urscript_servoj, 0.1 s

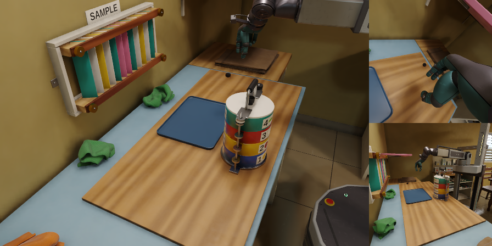R joints 10 92 140 -35 -79 76, 702 -212 222, 6 1 -100, 14 -99 0, 38, tips 15 21 122, 24 74 123, 6 74 123, -8 32 78, -19 32 71. Torso joints 694. Base. Camera 817 840 640, 8 -81 -58, -100 -9 -2
servoj([0.1726, 1.6144, 0.140, -0.6052, -1.3760, 1.3269])
rq_move(152)
set_thumb([0.015, 0.021, 0.122])
set_index([0.024, 0.074, 0.123])
set_middle([0.006, 0.074, 0.123])
set_ring([-0.008, 0.032, 0.078])
set_little([-0.019, 0.032, 0.071])
set_torso([0.694])
set_base([0.000, 0.000, 0.0000])

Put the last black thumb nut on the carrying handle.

servoj([0.2412, 1.5607, 0.153, -0.5994, -1.2806, 1.2757])
rq_move(151)
set_little([-0.018, 0.032, 0.071])
